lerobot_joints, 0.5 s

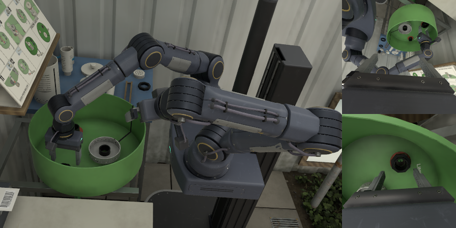R joints -43 78 -23 53 7 63 128, 537 135 834, 0 0 -100, 99 -11 0, 74. L joints -36 -33 -35 106 1 85 -68, 274 272 1182, 26 -63 -73, 93 38 0, 110. Torso joints 505. Base. Camera 307 965 1749, -9 -77 -63, -99 1 13
{"right_j1.pos": -43.4, "right_j2.pos": 77.8, "right_j3.pos": -23.2, "right_j4.pos": 53.0, "right_j5.pos": 7.3, "right_j6.pos": 62.6, "right_j7.pos": 127.9, "right_grip.pos": 67, "left_j1.pos": -35.7, "left_j2.pos": -33.3, "left_j3.pos": -34.6, "left_j4.pos": 106.5, "left_j5.pos": 1.1, "left_j6.pos": 85.1, "left_j7.pos": -67.6, "left_grip.pos": 100, "t1.pos": 505.5, "forward.pos": 0.0, "left.pos": 0.0, "turn_left.pos": 0.0}

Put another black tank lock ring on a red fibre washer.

{"right_j1.pos": -45.8, "right_j2.pos": 56.1, "right_j3.pos": -22.2, "right_j4.pos": 78.5, "right_j5.pos": 1.5, "right_j6.pos": 58.2, "right_j7.pos": 110.1, "right_grip.pos": 67, "left_j1.pos": -35.7, "left_j2.pos": -33.2, "left_j3.pos": -34.7, "left_j4.pos": 106.4, "left_j5.pos": 1.1, "left_j6.pos": 85.1, "left_j7.pos": -67.7, "left_grip.pos": 100, "t1.pos": 505.4, "forward.pos": -0.2, "left.pos": -0.1, "turn_left.pos": 0.0}
